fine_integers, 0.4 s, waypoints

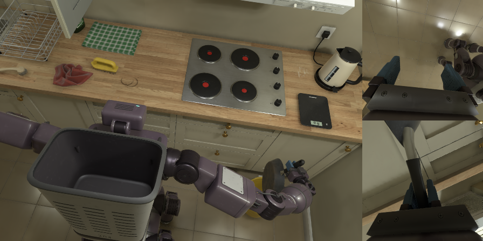R 366 -809 806, 92 23 -32, -15 96 25, 21. L 276 529 725, -1 1 -100, 0 -100 -1, 94. Camera -258 -222 2134, 51 3 -86, 14 -99 6
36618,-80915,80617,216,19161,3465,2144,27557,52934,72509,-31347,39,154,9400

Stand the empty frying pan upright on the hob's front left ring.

33411,-78549,86487,-3446,19261,-134,2,27533,52989,72512,-31356,32,138,9400
